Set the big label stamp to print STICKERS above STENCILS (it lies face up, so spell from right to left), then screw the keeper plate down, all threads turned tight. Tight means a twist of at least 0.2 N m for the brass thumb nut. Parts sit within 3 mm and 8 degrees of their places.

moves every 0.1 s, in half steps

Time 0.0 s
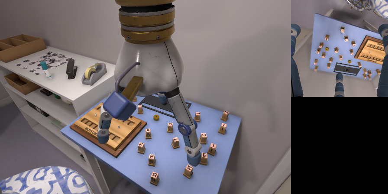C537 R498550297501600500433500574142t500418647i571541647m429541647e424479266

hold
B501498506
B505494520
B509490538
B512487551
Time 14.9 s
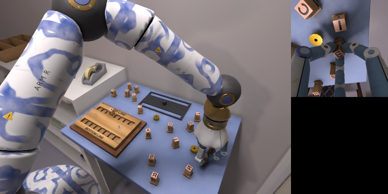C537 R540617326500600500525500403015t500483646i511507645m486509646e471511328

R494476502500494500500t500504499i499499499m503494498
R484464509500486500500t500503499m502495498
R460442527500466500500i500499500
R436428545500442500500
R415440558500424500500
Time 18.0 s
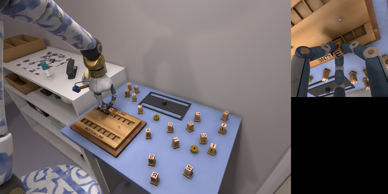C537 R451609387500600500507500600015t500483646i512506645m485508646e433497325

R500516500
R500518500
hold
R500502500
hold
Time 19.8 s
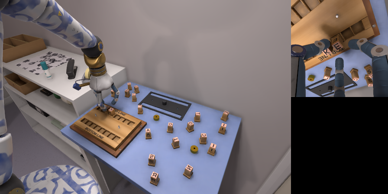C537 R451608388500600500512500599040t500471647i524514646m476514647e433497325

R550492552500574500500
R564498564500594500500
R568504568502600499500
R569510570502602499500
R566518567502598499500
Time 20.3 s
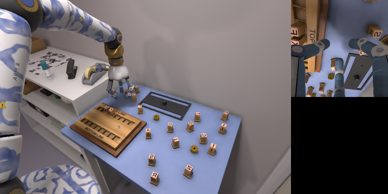C537 R466606403500600500579501562041t500471647i525514647m475514647e436511339

R558524561502590499500
R542520545503566497500
R526512527503540497500
R513506512502518499500
hold
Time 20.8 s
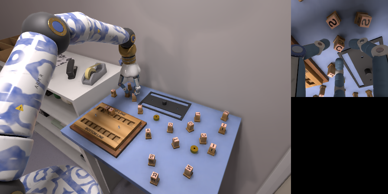C537 R478611416500600500600500504041t500471647i525514647m475514647e441525348

hold
R499498498503500500500
hold
R500500500500500500500
hold
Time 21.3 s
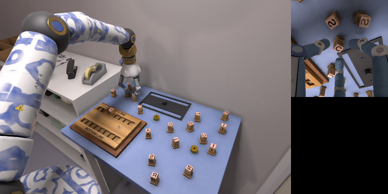C537 R478611416500600501600500503041t500471647i525514647m475514647e441524347

hold
R499502496500502500500t500504500i498499500m502499500
R499506493500506500500t500509500i493496500m507496500
R499510493500506500500t500513500i490494500m510494500
R499516496500504500500t500511500i489494500m511494500
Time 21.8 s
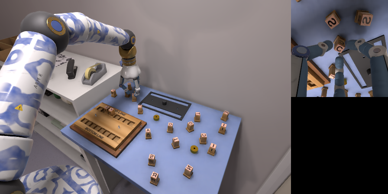C537 R478612415500600500600500501032t500477647i521512647m479512647e440524347

R499520496t500506500i495497500m505497500e492510507
R499522498t500503500i496498500m505497500
R500516500t500503498i496498497m504498497
R500510500t500505497i492496496m508496496
R500506500m507497496
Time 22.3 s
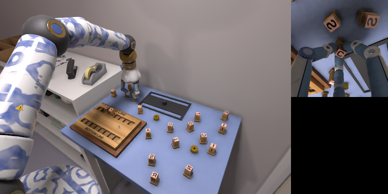C537 R478617414500600500600500500015t500487646i515507646m485507646e439526348

hold
Ri493498497m507498497
R502500499
R500494500i492498497
R500488500
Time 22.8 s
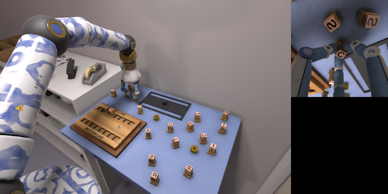C537 R478617414500600500600500500014t500488645i515507646m485507646e439526348

R500478497500494500500t500502499i493499497m506499497
R496466493500486500500t500501500i494499498m505500498
R493446482500466500500
R488432471498442501500m506499498
R483440462498424501500
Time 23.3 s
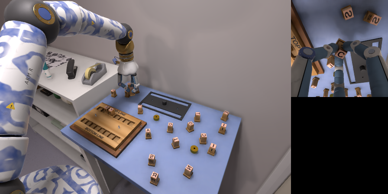C537 R476604410500600501594500533014t500488646i515507647m485507646e439517343

R480460456498410501500t500502499i493499497m507498498
R479480452497404500500i492498497m508498497
R479494452497404500500
R481500453498404501500t500502499
R481500453498402501500i492498496
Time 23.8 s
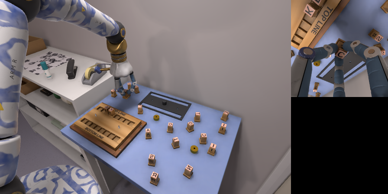C537 R471600398500600500542500591014t500488646i515507647m485507646e440503331

R479498452498404501500e504466462
R479498452498404501500
R478500453498402501500
R481500453500404500500
R482500458500410500500
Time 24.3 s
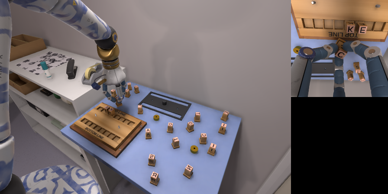C537 R465600384500600501446499584014t500488645i514507646m485507646e442494320

R483504462498420501500
R488518471497442500500
R493528482498464501500
R496530493498484501500i492499497
R500524497
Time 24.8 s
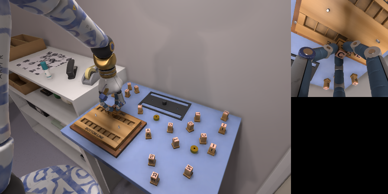C537 R463606379500600500418500557014t500488645i514508646m485507646e444492318

R500512500
R500504500
hold
Rt500499500i494499498m506500498
R500500500502500499500
R500506497503498500500m507500497
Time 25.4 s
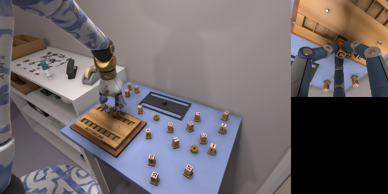C537 R463607379500600500418500558015t500487646i515508646m485507646e444493319

R500512497503496500500t500501500i496498498m504499498
R500514497
R499516498500498500500
R500518500
R500518500t500502499i495499498m505499498
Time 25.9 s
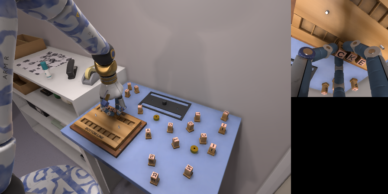C537 R463611378500600501417499556015t500487646i515507646m485507646e445494320

R500510500
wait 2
Rt500501500i497499499m503499499
Rt500499500i500499500m500499500
R500498500i501501500m499501500
Rt500498500i502501500m499501500
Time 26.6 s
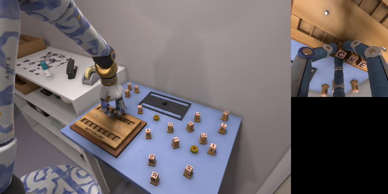C537 R463612378500600501417499556016t500487646i516507647m484507646e446495321

Rt500497500i502502500m498502500
Rt500497500i502502500m498502500
R500496500t500490500i507505500m493505500
R500490500t500487501i508506500m492506500
R502482499
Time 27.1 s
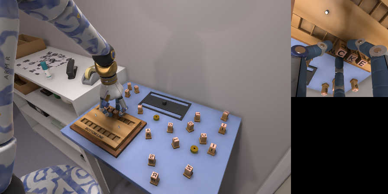C537 R463611378500600501417499556036t500475646i523513647m477513646e445494320

R507474496
R524472487i501501500m499501500
R546478476t500499500
R572488464e520492480
R590496454e528496484
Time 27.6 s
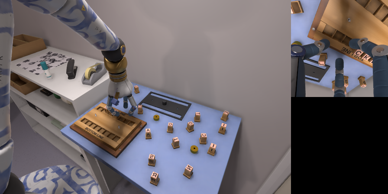C537 R475606372500600501417499556042t500471647i525514647m475515647e448491315

R600500450e537498484
R603500448e539502484
R604500446499498498500
R604498446
R604500449
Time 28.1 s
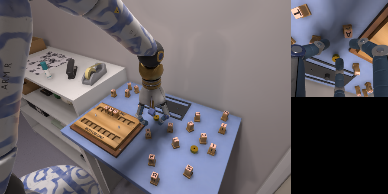C537 R503606358500600501416499555042t500471647i525514647m475515646e459492311

R603500448
R601500449
R601502449
R604506449
R601512449
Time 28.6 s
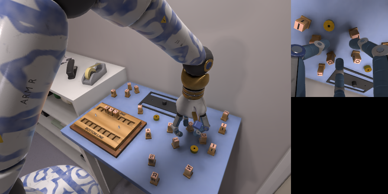C537 R529606345500600501416499555042t500471647i525514647m475515647e474497307

R596518451499498498500
R588522455e551536498
R562518467e535528501
R538510480
R516504491
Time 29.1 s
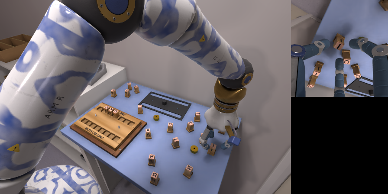C537 R549611334500600500416500554042t500471647i525514647m475515646e486505306

hold
R498500501500500500500
hold
hold
R500508500500502500500t500503500i498499500m502499500
R500516500t500508500i493496500m507496500
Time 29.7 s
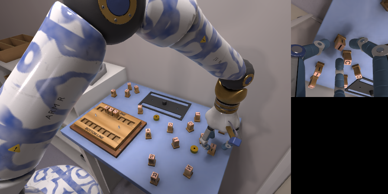C537 R549612334500600500416500555041t500472647i525514647m475514646e486506306

R500522500500502500500t500512500i490494500m510494500
R500524500t500512500i489494500m510494500
R500520500t500502499i497498499m502499499
R500512500t500505498i493496497m507496497
Rt500505498i493496497m507496497
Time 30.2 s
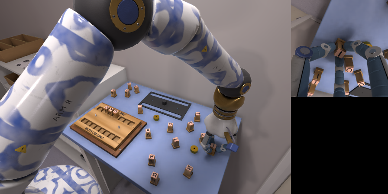C537 R549617334500600500417500555019t500483646i515508646m484509646e488508307

Ri493497497m507496497
R500500500t500503499
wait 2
Rm507498497
R500494500
R500488500
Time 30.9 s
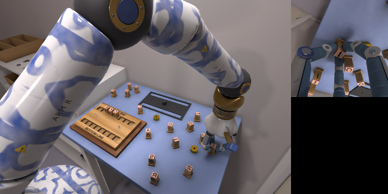C537 R549616334500600500417500555015t500486646i515507646m485507646e488508307

R494476502
R485466507
R459446520
R435430532
R413440544500502500500m507499497
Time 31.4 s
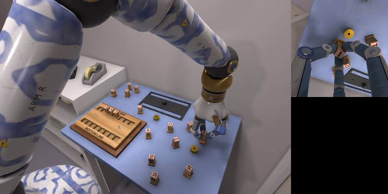C537 R539603340501600501417500556015t500486646i515507646m485508646e479500306

R400464550
R393482553
R394494552
R394500552
R396500551
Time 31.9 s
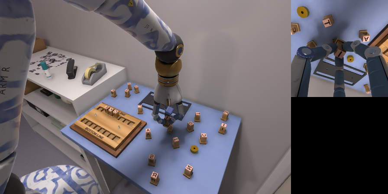C537 R513600353501600500417501556016t500486646i515507646m485508646e463492307

R394500552498502501500
R394500552
R394508552i493498497e458496518
R397514552501500502500e460502524
R400524550
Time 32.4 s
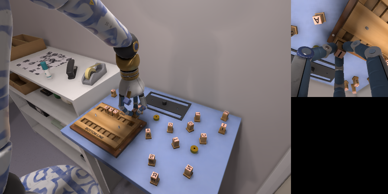C537 R483602367501600500418501557016t500486646i515507646m485508646e451490311

R411528543
R435522532
R459514520
R484508509i493499497
R496502501
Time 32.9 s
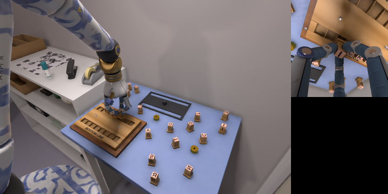C537 R468607375500600500418500557016t500486646i515508646m485508646e447492316

R500500500m507498498
hold
R500500500500502500500
R498506501m507498497
R498514501498502501500
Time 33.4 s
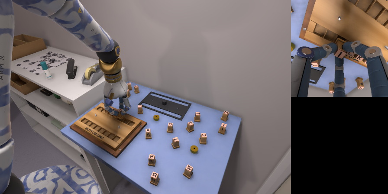C537 R468608375500600500418500558016t500486645i514508646m485508646e447492317

R498516501
R500516500
R499518498
R500518500
hold
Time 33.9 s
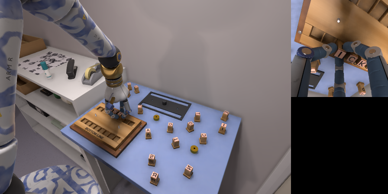C537 R467613375500600499419500558015t500486645i515508646m485508646e448494320

hold
Rm507499497
hold
Rt500501499i495499498m506499498
Rt500501500i498499500m502500500
Rt500499500i501500500m499500500
Rt500499500i501501500m499501500
Rt500498500i501501500m498501500
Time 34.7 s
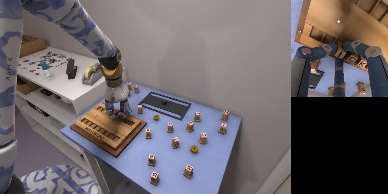C537 R468613375500600500419500558018t500485645i516508646m484508646e448494320

R500498500t500497500i502502500
Rt500493500i505503500m495503500
R500496500t500488501i508505500m492505500
R500492500
R500480500
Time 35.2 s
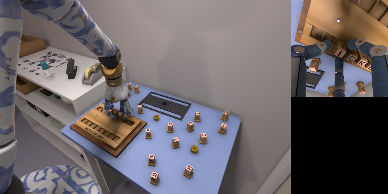C537 R467612375500600500419500558036t500474646i523513646m477513646e447494319

R503472500500502500500
R514472498500506500500t500499500i501501500
R531478499500512500500m500501500
R561488500500524500500
R587496499500536500500
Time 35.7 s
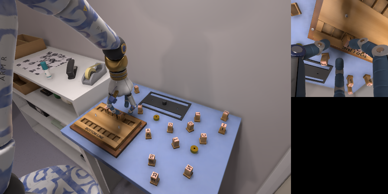C537 R475606375500600500425500566041t500471646i525514646m475514646e449493317

R604500497500544500500
R612502498500546500500
R615500498502546499500
R615500498500548497500
R615500498500548497500
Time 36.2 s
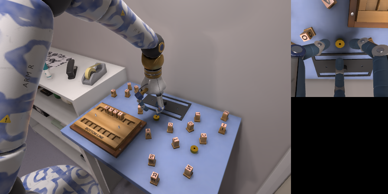C537 R505606374499600500460500592041t500471646i525514646m475515646e461500322

R615502498502546499500e546544526
R615506498502546499500
R613512499500546497500
R608520499500544497500
R595522500502540499500
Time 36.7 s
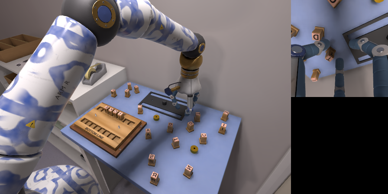C537 R536608374500600500503500600041t500471646i525514646m475515646e476515328

R570518498502530499500
R543512500502518499500
R520504501
hold
hold
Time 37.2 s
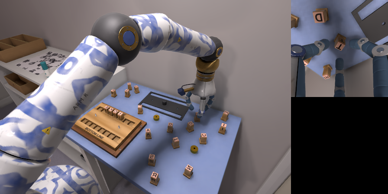C537 R547611374500600500518500598041t500471646i525514646m475515646e483524329

hold
R499508498t500502500i498499500m502499500
R499518498t500508500i493496500m507496500
R500524500t500512500i490494500m510494500
R500524500t500512500i490494500m510494500
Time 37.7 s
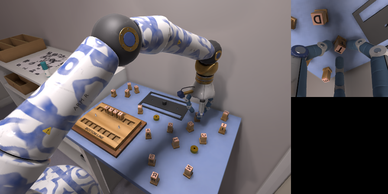C537 R547614374500600500518500598028t500478647i520511647m480512647e484525330

R499518498t500502499i498499499m502498499
R499512498t500504498i494497497m506496497
R500506500t500504498i493497497m507496497
hold
Rm506498498
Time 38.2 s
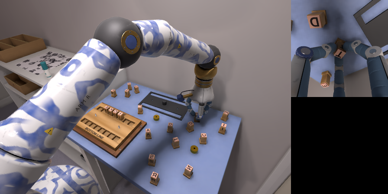C537 R546617374500600500518500598016t500485645i515508646m485507646e484526330

hold
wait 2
R500494500
R500488500
R494478500500498500500
R483468499500492500500i494498497
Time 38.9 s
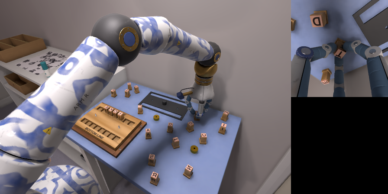C537 R546614374500600500517500599016t500485645i515508646m485507646e483525330

R459448499500482500500
R435432498500470500500
R410438497500460500500
R393456495498452501500t500502499
R387478495498450501500
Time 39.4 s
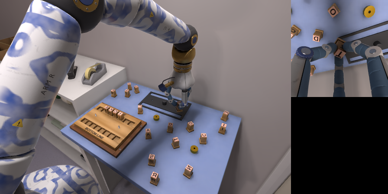C537 R524600373501600501483499598016t500485645i515508646m485507646e470506324

R385494496498450501500
R385500496498448501500m507499497
R385502496498448501500
R387508495498450501500e450470480
R387516495498450501500
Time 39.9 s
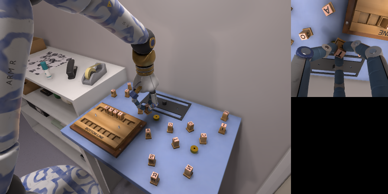C537 R496601372501600501443500582016t500485645i515508646m486507646e455494316

R393524495498452501500
R408526495498458501500
R434522497498470501500
R459514499500482503500
R482506500
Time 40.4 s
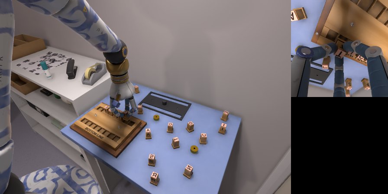C537 R474607371500600500418500558016t500485645i515508646m486508646e449491315

R494500500500498500500i493499497
hold
hold
R500508500500500503500
R498516501
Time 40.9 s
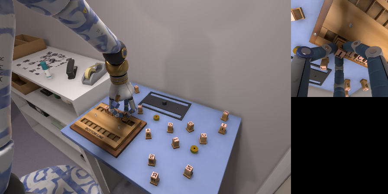C537 R473608371499600500418499557016t500485645i515508645m485508646e449492315

R500518503498502501500
R501516502
R500516500
R499516498
R500512500
